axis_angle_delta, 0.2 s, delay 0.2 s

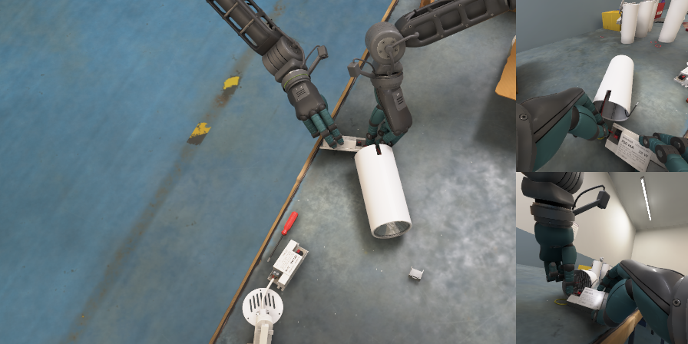R 471 211 33, 35 70 -63, 66 29 69, 34, tips 15 22 124, 23 71 125, 6 71 125, -10 43 56. L 452 289 31, 31 -31 -90, -39 -90 18, 0, tips 14 -43 125, 17 -50 125, 6 -44 68, -10 -41 61. Base. Camera 1242 498 1352, -42 -27 -87, -42 90 -8

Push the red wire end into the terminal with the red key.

right position: 0.0 0.0 0.0; rotation: -0.83 -0.38 0.41 0.1; gripper: 1.9; thumb: 0.3 3.1 -1.0; index: -0.2 -1.5 -0.4; middle: -0.1 -1.3 -0.5; ring: 0.0 -0.1 0.0
left position: 0.2 -0.5 0.0; thumb: 0.1 -0.6 -0.2; index: 0.1 0.6 -0.1; middle: 0.0 0.0 0.1; ring: 0.0 0.0 0.0
base: 0.0 0.0 0.0
